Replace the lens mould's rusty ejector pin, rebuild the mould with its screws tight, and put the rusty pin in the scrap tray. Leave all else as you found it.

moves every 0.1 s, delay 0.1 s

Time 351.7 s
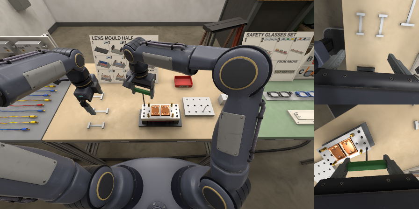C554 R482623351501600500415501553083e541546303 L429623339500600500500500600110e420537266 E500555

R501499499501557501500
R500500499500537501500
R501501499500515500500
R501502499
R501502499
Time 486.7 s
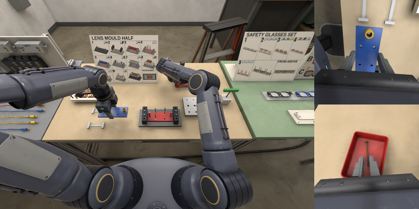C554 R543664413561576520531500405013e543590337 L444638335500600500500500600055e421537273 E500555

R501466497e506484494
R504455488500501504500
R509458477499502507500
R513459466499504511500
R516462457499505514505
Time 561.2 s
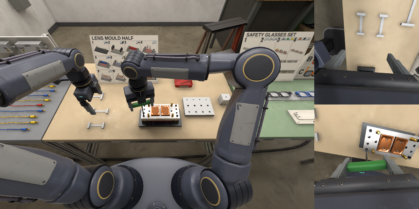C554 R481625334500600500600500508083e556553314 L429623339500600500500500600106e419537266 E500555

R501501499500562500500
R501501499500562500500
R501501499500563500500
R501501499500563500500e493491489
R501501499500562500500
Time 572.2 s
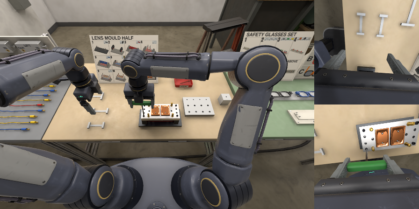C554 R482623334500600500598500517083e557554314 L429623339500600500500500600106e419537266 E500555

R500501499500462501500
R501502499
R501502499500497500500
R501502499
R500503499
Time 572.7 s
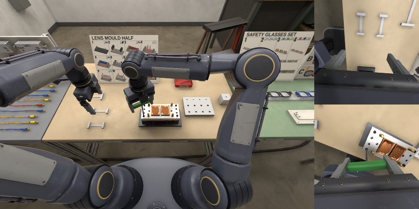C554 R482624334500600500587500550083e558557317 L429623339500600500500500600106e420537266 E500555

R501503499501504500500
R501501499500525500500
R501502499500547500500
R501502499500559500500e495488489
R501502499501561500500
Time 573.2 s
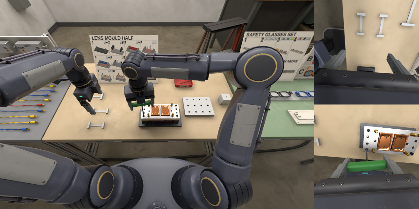C554 R482625334500600500600500498083e556553314 L429623339500600500500500600106e419537266 E500555

R501502499500562500500
R501502499500563500500
R501502499500563500500
R501502499500562500500
R501502499500562500500
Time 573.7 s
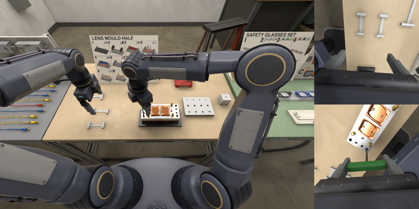C554 R482625334499600500544500410083e552547306 L429623339500600500500500600106e419537267 E500555

R501502499500563500500
R501502499500563500500
R501502499500563500500
R501502498500561499500
R501502498500562499500e491495490
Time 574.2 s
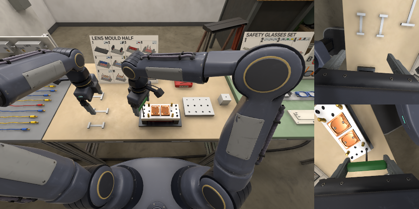C554 R482625334500600500440500420083e548542299 L429623339500600500500500600106e419537267 E500555

R501502499500563500500
R501502499500563500500
R501502499500563500500
R500502499500562500500
R500502499500562500500
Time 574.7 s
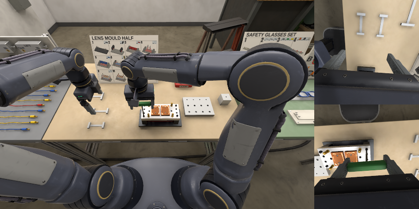C554 R482625334500600500400500508083e544540295 L429623339500600500500500600106e420537266 E500555

R500502499500562500500
R501502499500563500500
R501502499500563500500
R501502499500563500500
R500502499501558500500
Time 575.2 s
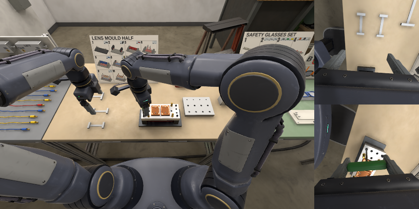C554 R482625334500600500472500596083e537538287 L429623339500600500500500600106e420537266 E500555

R500502499501537500500
R501502499500515500500
hold
hold
R501498499
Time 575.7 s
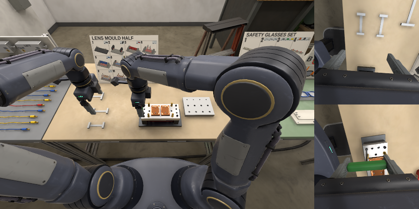C554 R482625334500600500504500600083e535537286 L429623339500600500500500600106e420537267 E500555

R501496499501497500500
R500495499501477500500
R501497498500454500500
R501499498500441500500
R501499499500438500500
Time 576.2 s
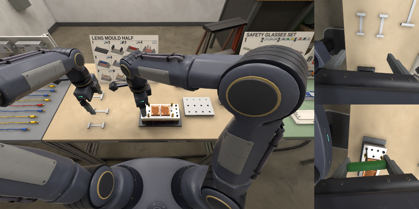C554 R482624334500600500463500593083e537537287 L429623339500600500500500600106e420537266 E500555

R501499499500438500500
R502499499500439500500e513505515
R502499498500438500500
R502499499500439500500
R501499499500440500500
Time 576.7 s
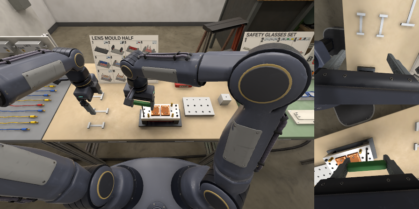C554 R482624334500600500400500497083e545540294 L429623339500600500500500600106e419537266 E500555

R501500499499440500500
R501500499500438500500
R501500500500439500500
R501499499500439500500
R501499499500439500500
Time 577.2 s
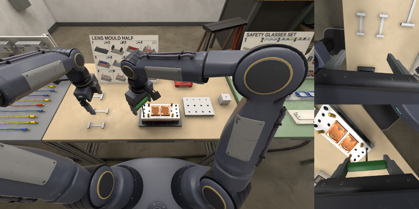C554 R482624334500600500447500415083e548542299 L429623339500600500500500600106e420537266 E500555

R501499499500438500500
R501500500500438500500
R501500500500439500500
R501500500500439500500
R500499499500439501500
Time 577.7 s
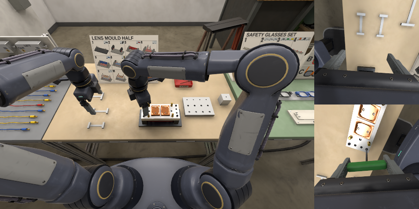C554 R482624334500600500551500414083e552546305 L429623339500600500500500600106e420537266 E500555

R500499499500438501500e509513516
R500499499501439500500
R500500499501438500500
R500500499500439500500
R501500499500443500500
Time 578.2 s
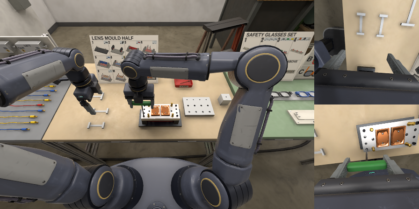C554 R482624334500600500600500508083e556553313 L429623339500600500500500600106e420537266 E500555

R501500499500463500500
R501501498500484500500
R500502498
R500503499
R500504499
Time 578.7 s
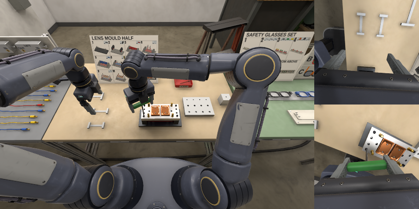C554 R482625334500600500587500549083e557556317 L429623339500600500500500600106e419537266 E500555

R501503500500504500500
R501502499501524500500
R501502499501547500500e497492491
R501502499500560500500
R501502500500562500500
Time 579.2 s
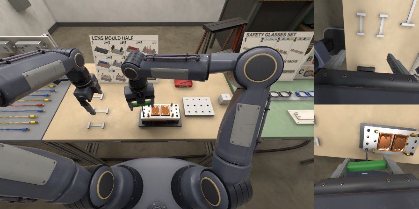C554 R482625334500600500600500498083e556553314 L429623339500600500500500600106e419537266 E500555

R501502499500562500500
R501502499501563500500
R501502499501563500500
R501502499500562500500
R502502499500563500500
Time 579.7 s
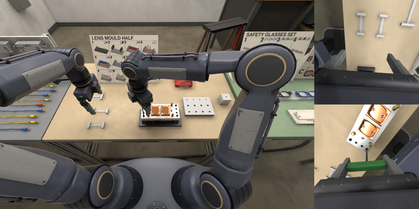C554 R482625334500600500544500410083e552547306 L429623339500600500500500600106e419537266 E500555

R501502499500563500500
R501502499500563499500
R501502499500562499500
R501502498500562500500
R501502498500562500500
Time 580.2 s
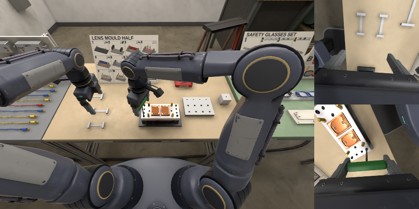C554 R482625334500600500439500421083e548542299 L429623339500600500500500600106e420537266 E500555

R501502498500562500500
R501502498500563500500e491495491
R501502499500562500500
R501502499500562500500
R501502499500564500500
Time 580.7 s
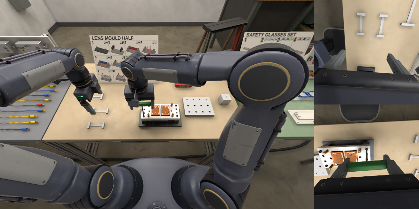C554 R482625334500600500401500517083e543540293 L429623339500600500500500600106e419537266 E500555

R501502499500563500500
R500502499500563500500
R500502499500564500500
R500502499500563500500
R501502499500561500500
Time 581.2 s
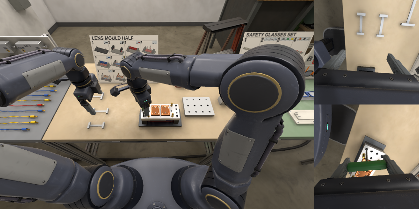C554 R481625334500600500469500595083e537538287 L429623339500600500500500600106e419537266 E500555

R501502499500541500500
R501502499500519500500
hold
hold
R500502499500501500500
R500501499500495500500
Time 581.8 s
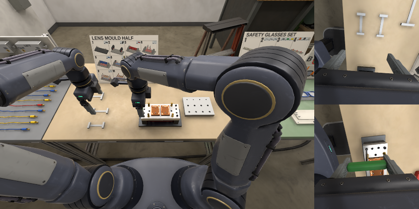C554 R481625334500600500501500600083e535537286 L429623339500600500500500600106e419537267 E500555

R500491499500482500500
R501481499500467500500
R501477500500453501500
R501482502500444500500
R501489504500441500500
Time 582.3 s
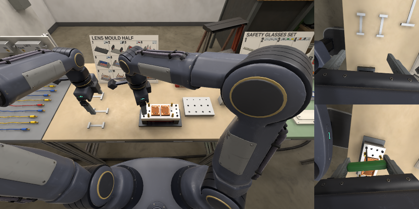C554 R481619335500600500450500586083e540537287 L429623339500600500500500600106e420537266 E500555

R501495505500439500500
R501498505500439500500
R501499505500438500500
R501499506500439500500
R501499507500438500500
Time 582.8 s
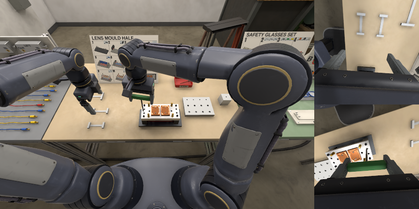C554 R482617338500600500400500495083e544540294 L429623339500600500500500600106e420537266 E500555

R501499506500440500500
R501499506500439500500e509509517
R500499506500439500500
R501500506500438500500
R501500505500438500500
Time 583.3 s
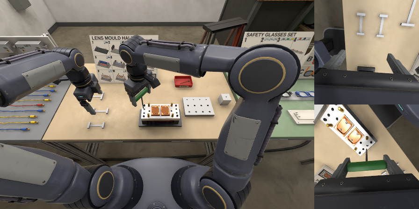C554 R481617341500600500458500409083e548544302 L429623339500600500500500600106e419537266 E500555

R501499505500440500500
R501499506500438500500
R500500506500438501500
R501500506500439501500
R501499506501440500500
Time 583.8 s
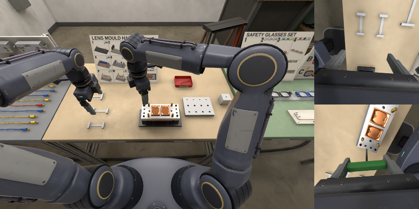C554 R481617345500600499561500421083e551550310 L429623339500600500500500600106e420537266 E500555

R501499506501439500500
R500500506500440500500
R500500506500443500500e505516517
R501500505500446500500
R501501504500451500500
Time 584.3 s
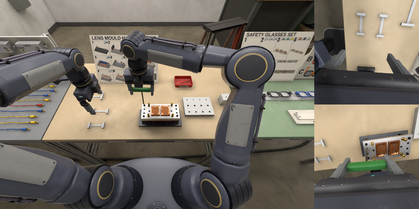C554 R481617348500600500599500515083e553557317 L429623339500600500500500600106e420537266 E500555

R500502503500455500500
R501504503500463500500
R501506503500470501500
R501505501500483501500
R501502499500493500500
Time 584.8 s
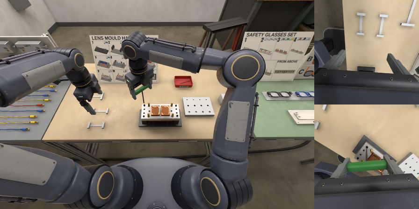C554 R481619351500600500568500574083e554561321 L429623339500600500500500600106e420537266 E500555

R500499498
hold
R500500499500501500500
R501506499500506500500
R501511499500510500500
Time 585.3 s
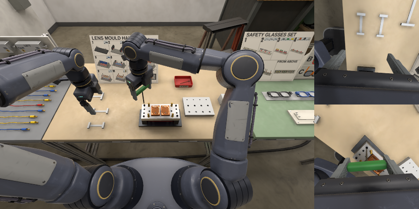C554 R481619351500600500566500575083e554561321 L429623339500600500500500600106e420537266 E500555

R501510499501508500500
R501505499501504500500
R501502499
R501502499
R501503499
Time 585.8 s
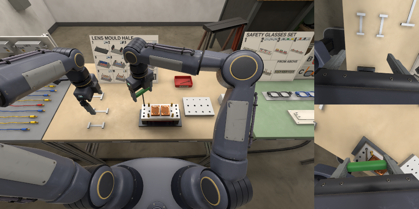C554 R481623351500600500573500568083e554561322 L429623339500600500500500600106e420537266 E500555

R501502499500504501500
R501501500500525501500
R501500500500548500500
R500500499500560500500
R501500499501563500500e495490490
